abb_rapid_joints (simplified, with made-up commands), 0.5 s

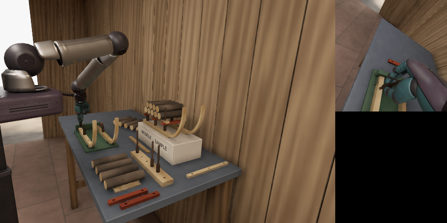R joints 14 76 54 117 -139 33 77, 393 285 97, -1 -4 -100, 54 84 -4, 7, tips 16 35 124, 24 57 125, 7 58 125, -10 42 56, -22 41 51. Torso joints 847. Base. Camera -191 -846 465, 76 61 -24, 63 -77 4
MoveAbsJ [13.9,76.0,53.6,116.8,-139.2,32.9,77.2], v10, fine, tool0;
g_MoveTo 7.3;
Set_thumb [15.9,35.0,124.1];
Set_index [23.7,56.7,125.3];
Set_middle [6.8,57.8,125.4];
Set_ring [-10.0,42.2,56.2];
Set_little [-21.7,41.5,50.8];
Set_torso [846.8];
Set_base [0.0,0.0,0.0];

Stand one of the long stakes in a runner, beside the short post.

MoveAbsJ [14.2,77.7,53.4,116.6,-141.6,34.1,77.6], v20, fine, tool0;
g_MoveTo 0.0;
Set_thumb [16.7,48.4,119.6];
Set_index [22.1,50.5,123.0];
Set_middle [6.3,49.8,121.7];
Set_ring [-10.1,42.4,55.9];
Set_little [-21.3,41.5,50.8];
